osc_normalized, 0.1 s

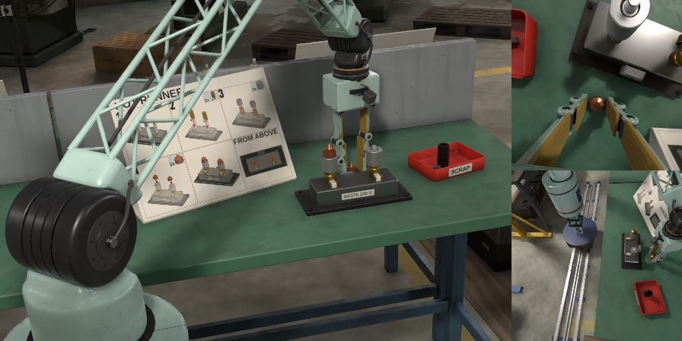R 717 -664 877, 0 0 -100, -18 98 0, 44. Camera -969 -83 1691, 89 -17 -42, -22 -97 -7

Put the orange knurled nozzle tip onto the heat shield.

[0.000, 0.000, 0.000, 0.000, 0.000, 0.000, 0.75]
